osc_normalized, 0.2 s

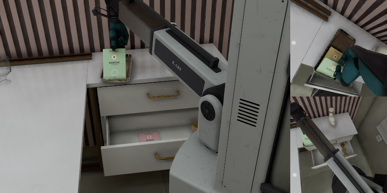R 697 -209 443, -30 52 -80, 41 -69 -60, 0, tips 17 38 104, 19 56 103, 7 33 70, -8 29 64, -17 31 56. Camera -238 728 1011, 54 -66 -52, -78 -62 -3

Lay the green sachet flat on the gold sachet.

[0.049, -0.062, -0.137, -0.111, -0.065, 0.001, 1.00, -0.001, -0.019, 0.004, -0.004, 0.016, 0.003, 0.000, 0.000, 0.000, 0.000, 0.000, 0.000, 0.000, 0.000, 0.000]
